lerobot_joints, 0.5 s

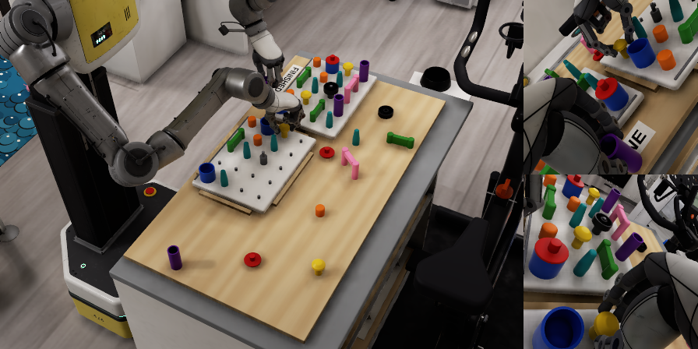R joints 43 13 -63 101 29 -69 26, 540 148 891, 1 1 -100, 56 83 1, 22, tips 15 30 133, 26 68 135, 6 69 134, -11 46 61. L joints 50 87 -86 134 -157 39 -109, 399 300 887, 0 0 -100, -93 38 0, 20, tips 15 -31 134, 26 -67 136, 7 -67 135, -11 -46 60. Torso joints 803. Base. Camera 1244 -1077 2190, -37 58 -72, 87 50 -5
{"right_j1.pos": 43.5, "right_j2.pos": 12.7, "right_j3.pos": -62.8, "right_j4.pos": 100.9, "right_j5.pos": 29.1, "right_j6.pos": -68.6, "right_j7.pos": 26.5, "right_grip.pos": 21, "right_thumb_x.pos": 15.2, "right_thumb_y.pos": 29.9, "right_thumb_z.pos": 133.4, "right_index_x.pos": 26.5, "right_index_y.pos": 68.0, "right_index_z.pos": 134.9, "right_middle_x.pos": 6.0, "right_middle_y.pos": 68.6, "right_middle_z.pos": 134.3, "right_ring_x.pos": -10.8, "right_ring_y.pos": 46.1, "right_ring_z.pos": 61.0, "left_j1.pos": 50.1, "left_j2.pos": 86.7, "left_j3.pos": -85.7, "left_j4.pos": 134.0, "left_j5.pos": -157.2, "left_j6.pos": 39.4, "left_j7.pos": -109.4, "left_grip.pos": 19, "left_thumb_x.pos": 15.4, "left_thumb_y.pos": -31.4, "left_thumb_z.pos": 134.3, "left_index_x.pos": 26.1, "left_index_y.pos": -67.4, "left_index_z.pos": 135.5, "left_middle_x.pos": 7.0, "left_middle_y.pos": -66.9, "left_middle_z.pos": 135.4, "left_ring_x.pos": -10.9, "left_ring_y.pos": -46.2, "left_ring_z.pos": 60.2, "t1.pos": 803.5, "forward.pos": 0.0, "left.pos": 0.0, "turn_left.pos": 0.0}

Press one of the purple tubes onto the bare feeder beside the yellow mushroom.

{"right_j1.pos": 42.5, "right_j2.pos": 12.6, "right_j3.pos": -63.5, "right_j4.pos": 99.0, "right_j5.pos": 28.7, "right_j6.pos": -66.7, "right_j7.pos": 25.7, "right_grip.pos": 7, "right_thumb_x.pos": 20.3, "right_thumb_y.pos": 72.1, "right_thumb_z.pos": 114.3, "right_index_x.pos": 22.6, "right_index_y.pos": 46.6, "right_index_z.pos": 126.2, "right_middle_x.pos": 5.5, "right_middle_y.pos": 48.5, "right_middle_z.pos": 124.8, "right_ring_x.pos": -10.8, "right_ring_y.pos": 46.4, "right_ring_z.pos": 60.5, "left_j1.pos": 50.4, "left_j2.pos": 86.7, "left_j3.pos": -85.9, "left_j4.pos": 133.6, "left_j5.pos": -156.6, "left_j6.pos": 38.9, "left_j7.pos": -109.8, "left_grip.pos": 5, "left_thumb_x.pos": 16.7, "left_thumb_y.pos": -46.0, "left_thumb_z.pos": 130.0, "left_index_x.pos": 24.9, "left_index_y.pos": -58.9, "left_index_z.pos": 133.6, "left_middle_x.pos": 6.5, "left_middle_y.pos": -60.4, "left_middle_z.pos": 133.3, "left_ring_x.pos": -10.9, "left_ring_y.pos": -45.4, "left_ring_z.pos": 60.7, "t1.pos": 802.3, "forward.pos": 0.0, "left.pos": 0.1, "turn_left.pos": 0.0}
